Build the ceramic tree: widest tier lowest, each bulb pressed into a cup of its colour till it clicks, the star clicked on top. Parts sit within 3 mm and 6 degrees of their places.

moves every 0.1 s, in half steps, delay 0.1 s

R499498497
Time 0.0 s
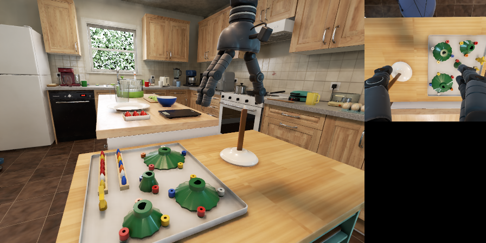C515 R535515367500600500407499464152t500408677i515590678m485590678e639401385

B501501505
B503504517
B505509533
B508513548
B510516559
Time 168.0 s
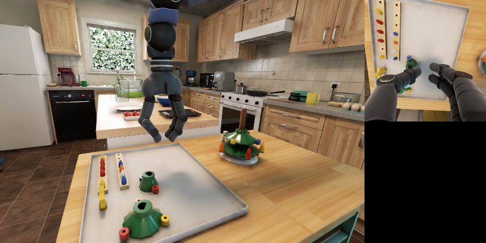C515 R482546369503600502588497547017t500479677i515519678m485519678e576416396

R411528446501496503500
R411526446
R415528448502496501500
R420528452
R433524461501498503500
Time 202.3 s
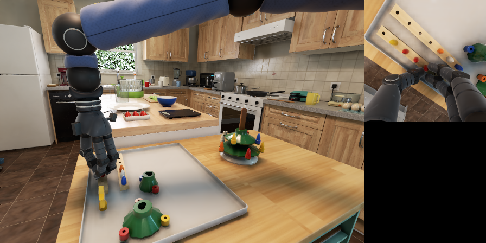C515 R440570365504600500587497451002t500487677i515516678m485508678e540447379

Rt500508497i500493498m500498498
Rt500511496i500491497m500496497
Ri500491497
hold
R499496497
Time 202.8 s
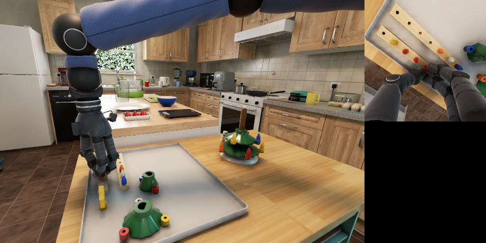C515 R440570365504600500587497451000t500490676i515515678m485505675e540447379

R498496499m500499500
R498488499i500490496
R501480498
R501466498
R501456496
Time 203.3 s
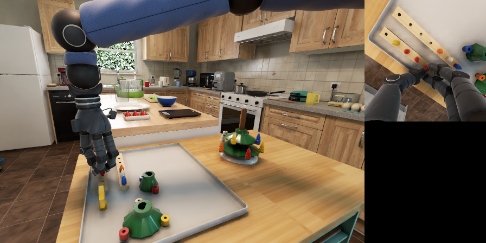C515 R440567366504600500587497451000t500491676i515515678m485505676e540445379

R509436499500502500500
R524422505500504500500e524440505
R556430515500508500500e549428523
R586448521500512500500e570446546
R602462525498516499500e584468560
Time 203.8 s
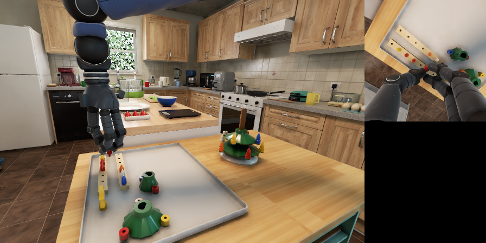C515 R451550368503600501584498447000t500491676i515515678m485505676e552429385

R605468528499516497500e588480562
R603472527499516497500e589484558
R602472525499516497500e589482552
R604470525499516497500e591478546
R604468525499516497500e589456530
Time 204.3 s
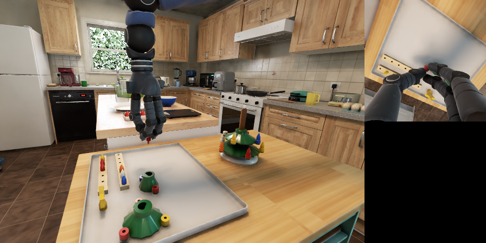C515 R479543376503600499576498435000t500491676i515515678m485505676e578422400

R606470526499516497500e591456525
R604470525499516497500e594476530
R603472527499516497500e597488531
R602470529499516497500t500507498i500489496
R603470527499516497500
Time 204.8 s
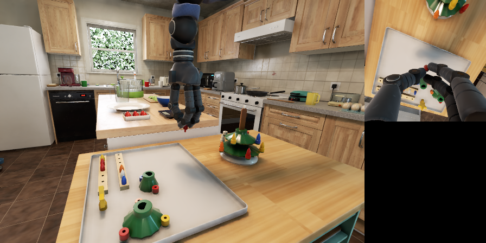C515 R508535384503600498565497424000t500491676i515515678m485505676e605414408

R604468525501516498500
R604470525501516498500e603492516
R602470525499514497500
R604468525499516497500
R603470527499516497500
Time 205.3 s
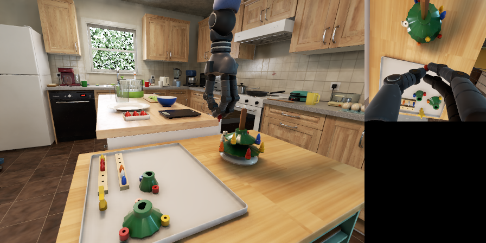C515 R536527392503600498553496415000t500491677i515515678m485505676e636412412

R603470527499516497500e608504499
R602472529501516496500e607504494
R600478535501516496500e605514496
R596490546500516496500e601520494
R579510561499514497500e577508489
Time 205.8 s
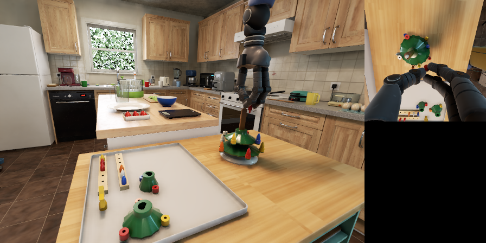C515 R563522401503600497540496408000t500491677i515515678m485505676e666414411

R558532572501512498500e552510492
R529550575501508498500e517524507
R505560571501506498500e492534516
R493554557
R493542540503502499500
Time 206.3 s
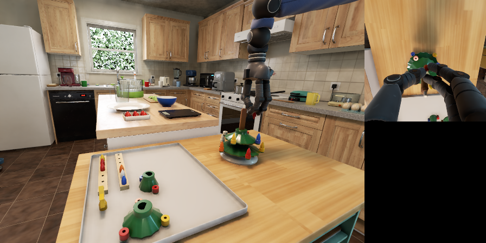C515 R570535420504600495533494406000t500491677i515515678m485505676e670420413

R496532526
R498528516
R499526508
R499524502e498530510
R499518497e499526508
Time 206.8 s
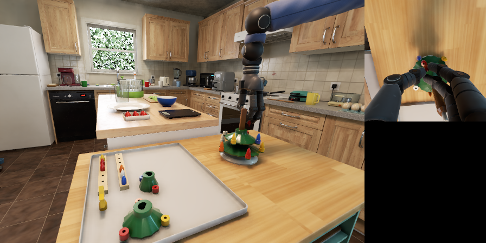C515 R570544425504600496532495406000t500491677i515515678m485505676e668425415

R499512497
hold
hold
hold
hold
hold
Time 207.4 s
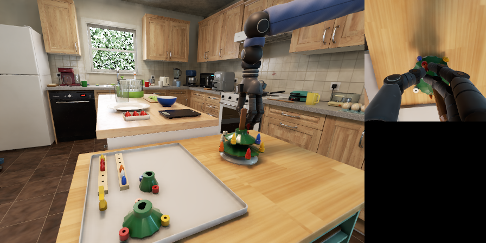C515 R569546426504600496532495406000t500491677i515515678m485505676e668426415

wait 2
R501502498
R499506502497500501500
R497508503496500500500
R497506503496500500500
R498504499
hold
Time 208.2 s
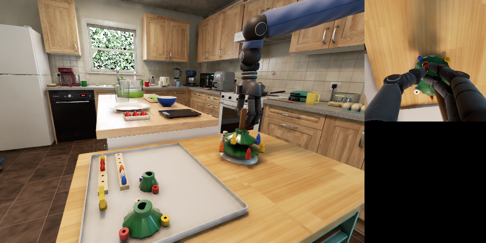C515 R569548427504600493532493406000t500491677i515515678m485505676e667428416

R500500496
R498502495
R498504495
R499502497
hold
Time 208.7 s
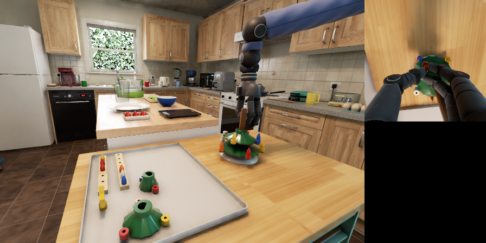C515 R569549426504600494532493406000t500491677i515515678m485505676e667428416

hold
hold
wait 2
R501502498t500511494i500484493m500494497
R501506498t500517491i500479491m500490495
R501510498t500517491i500479490m500490495
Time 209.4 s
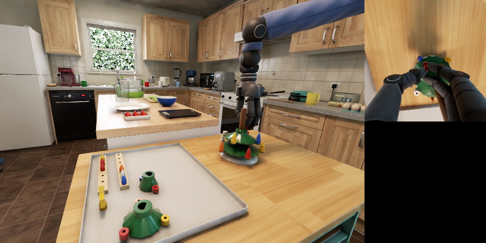C515 R569550427504600494532493406000t500491676i515515678m485504675e667429416

R501514498m500491496
R501520498i500478490
R501524496t500517492
R503528497t500519490i500481494
R505530498
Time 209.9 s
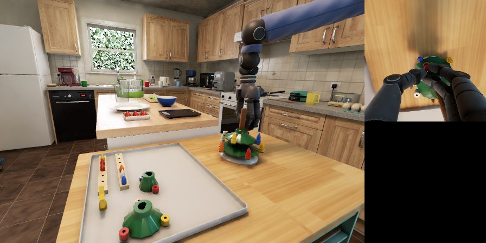C515 R569551427504600494533493406000t500492675i515515677m485502675e666430417

R503526497
R501522496
R501516496
R501510496
R500502496e504500500
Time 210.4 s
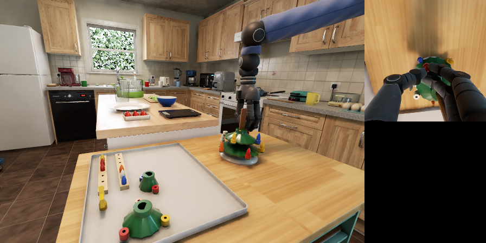C515 R569552427504600493533492406000t500493675i515516678m485503675e666430417

R500494496
R500494494
R503496493t500514493i500485495m500494497
Rt500505497i500495498m500498499
Rt500499500i500501500m500501500
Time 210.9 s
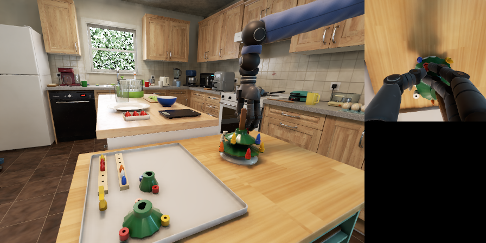C515 R569552426504600493532493406000t500492676i515515678m485502675e667429417

Rt500499500i500503500m500502500
Rt500498500i500504500m500504500
Rt500497499i500504499m500505500
Rt500489500i500507499m500511502
Rt500489501i500505500m500512503
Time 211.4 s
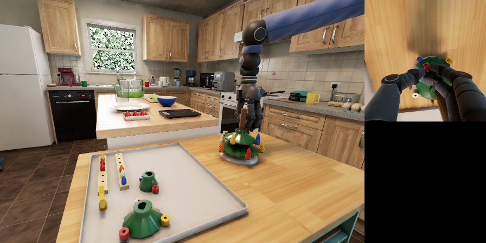C515 R569552426504600494532493406006t500486675i515521678m485509675e667429417

Rt500493501i500501500
Ri500497501m500506502
Ri500496500
hold
Rm500501500
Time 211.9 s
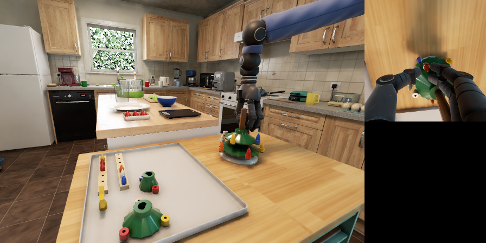C515 R569552426504600494532493406017t500479676i515520678m485519678e667429417

hold
Rm500501500
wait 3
R501486496
R499472497
R493452502
R484438509500502500500
R458440525500506500500e458470497
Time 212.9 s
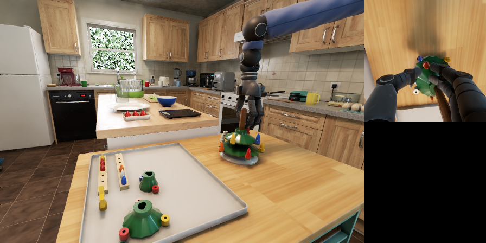C515 R568545427503600494532493406018t500479676i515520678m485519678e667426415

R429454533501512498500e426472502
R407476513503518499500e412484506
R400494482502522501500e409496508
R403506458502524501500e415506508
R410510446502524501500e422510506
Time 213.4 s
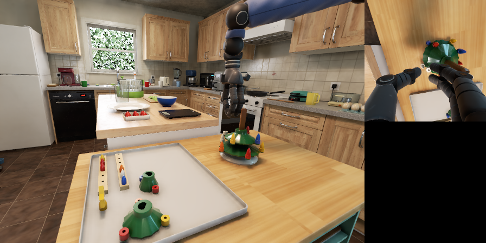C515 R547538429503600493518493402018t500479676i515520678m485519678e645421416

R412514438502526501500e423512505
R413514436501526503500e424516503
R415516437501524503500e425518501
R412516438502524501500e422516497
R412516438502524501500e418520496
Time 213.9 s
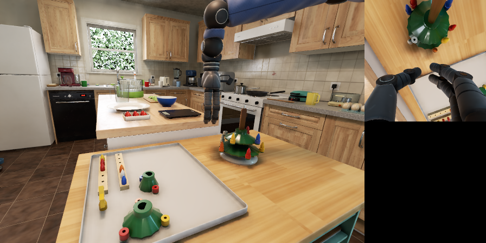C515 R523542413502600494495494400018t500479676i515520678m485519678e623423416

R413516436502524501500e419524494
R413516436501524503500e418524490
R415518437501526503500e417526487
R415516437501526503500e416526485
R415516437500524500500e414524479
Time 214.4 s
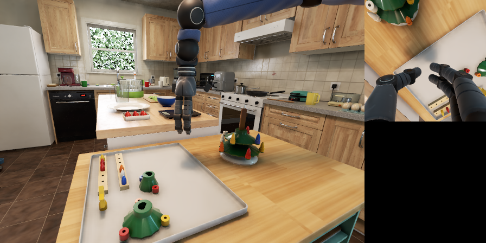C515 R500547397500600495471496404018t500479676i515520678m485519678e600428412

R413516436500524500500e411524474
R415516437502524501500
R415516437502524501500
R415516437502524501500
R418516440502524501500e419530464
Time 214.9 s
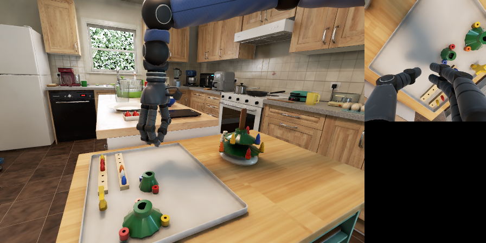C515 R476553380501600496450496413018t500479676i515520678m485519678e575435403

R422516442501522503500e423524461
R436514454501518503500
R454512465502514501500
R467514474502510501500
R476516480501506503500
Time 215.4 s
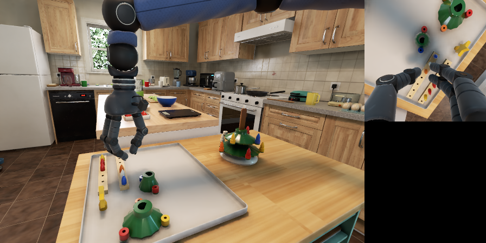C515 R459557368500600497436497423018t500479676i515520678m485519678e560440395

R485518488
R496520494
R501518498500500500500
R501512498
hold
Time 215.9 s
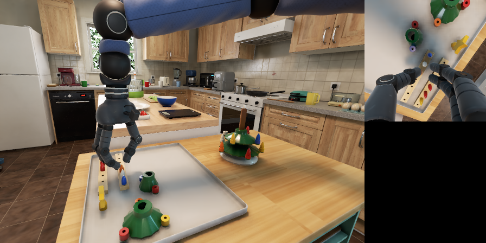C515 R456563366499600497434497425018t500479676i515520678m485519678e558444394

hold
hold
hold
R501498498
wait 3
R501506498
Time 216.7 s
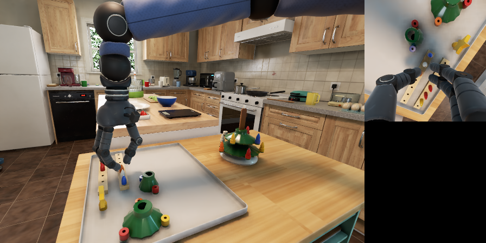C515 R456563367499600497434497425018t500479676i515520678m485519678e558444394

R502514501
R502522501
R501526498t500503500i500496500m500496500
R501524498t500504500i500495500
R501518498i500495500m500495500
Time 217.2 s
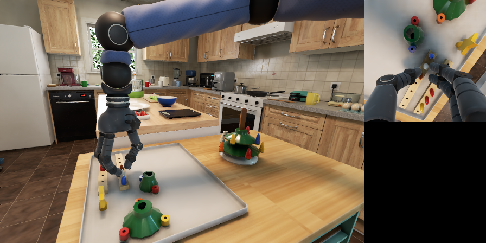C515 R457569367499600497434497425013t500481676i515517678m485517678e557448395

Rt500504500i500495500m500495500
Rt500504500i500495500m500495500
Rt500504500i500501500m500495500
Rt500504500i500501500m500495500
Rt500499500i500498499m500498500
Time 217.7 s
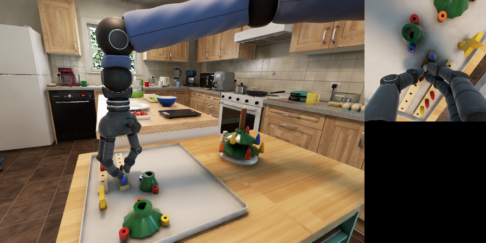C515 R457570367499600497434497425003t500487676i515515679m485510678e557449395

Rt500502499i500494498m500499499
Rt500505498i500491497m500497498
Rt500509496i500491497m500495497
hold
Ri500491497m500497499
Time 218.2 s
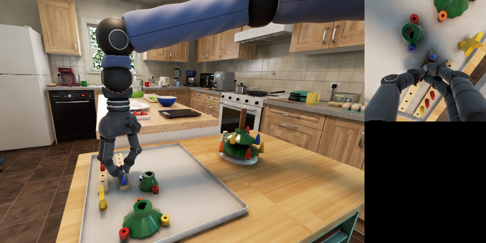C515 R457570367499600497434497425000t500488675i515513678m485505675e557449395

hold
R500490496e497496497
R500480496e496488494
R500468496e498484495
R501460496e504484500
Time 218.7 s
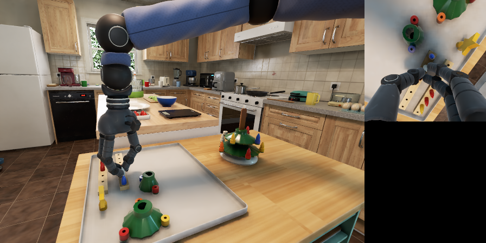C515 R457567367499600497434497425000t500488675i515513678m485504675e557446394

R506442500e512472502
R516428508e518442498
R544434526e536426506
R571454543501500498500e563446526
R587472553503500499500e578474541
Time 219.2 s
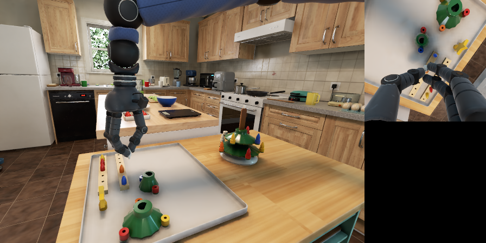C515 R466552372499600497434497425000t500489675i515513678m485504675e568431398

R589482558e582484543
R590484556
R589482554501500496500t500506498i500489496
R590482554503500497500
R590484554e585488529
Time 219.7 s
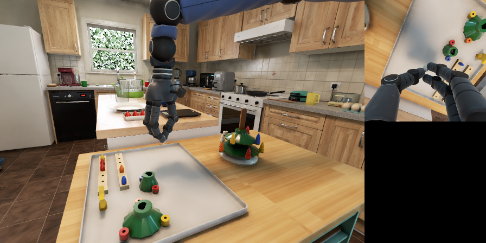C515 R490548388499600499434499425000t500488676i515513678m485504675e592427409

R589484554503500499500e585486524
R589482554e584490522
R590482554503500497500e586494521
R590482556e587496519
R590484556e587496514
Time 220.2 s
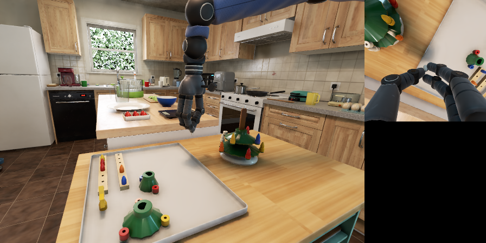C515 R514544404500600501435501424000t500488676i515513678m485504675e617424415

R590482556
R589482554503500497500
R589482554e583502507
R582484549503500497500e578498503
R571486543e568502501
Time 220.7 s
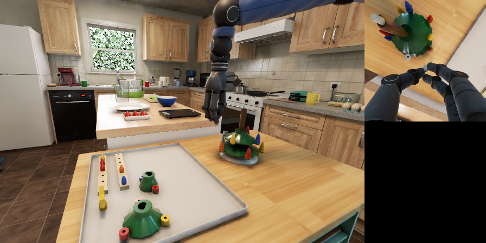C515 R538540420500600503435503424000t500488676i515513678m485504675e641423417

R552496531e549508502
R535508520e529512503
R516516508503500499500
R504520501
R499518497
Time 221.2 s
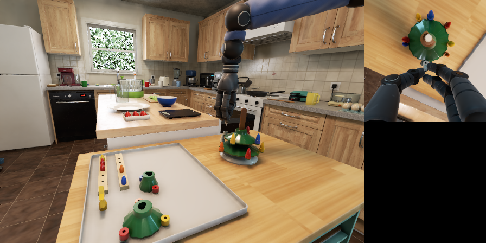C515 R547543425501600504434504425000t500488676i515513678m485504675e649425417

R500512496
hold
hold
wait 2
R499498497
hold
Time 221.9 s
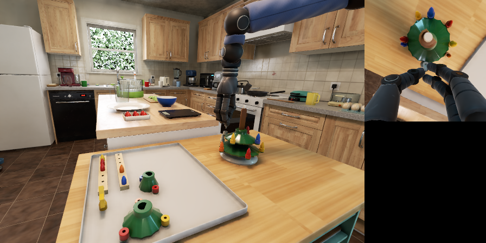C515 R547545425501600504434504425000t500488676i515513678m485504675e648426418

hold
hold
R501498498497500501500
R501500498493500502500
R500506500489500502500
R501508503487500501500
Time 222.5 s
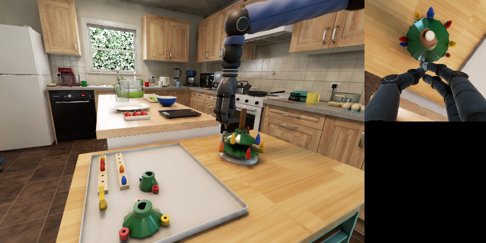C515 R547546425500600500435500424000t500488676i515513678m485504675e649427418

R501506503489500502500
R500502500493500502500
hold
R499498497
R499502497500500500500
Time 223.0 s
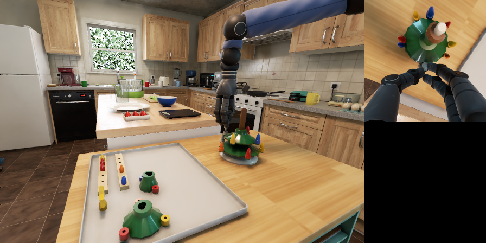C515 R547548426500600494435495425000t500488676i515513678m485504675e650429419

R499504497
R499504497
R499502497
hold
hold
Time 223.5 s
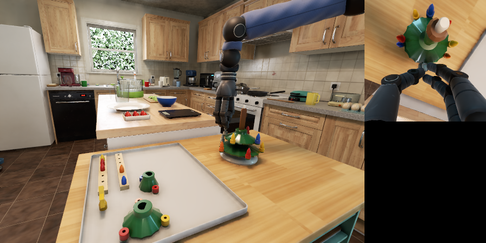C515 R547549426500600493435495425000t500488676i515513678m485504675e650430419

hold
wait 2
R501502498t500511495i500484493m500495498
R503506499t500517492i500480491m500490496
R503510499t500517492
R503514497t500517492i500479490m500492496
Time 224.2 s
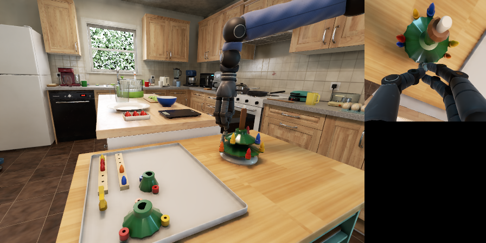C515 R547550426500600493435495425000t500489675i515513678m485501674e650431419

R503518497
R503524497
R503526497e492512503
R503528497t500518491i500481492
R503528497
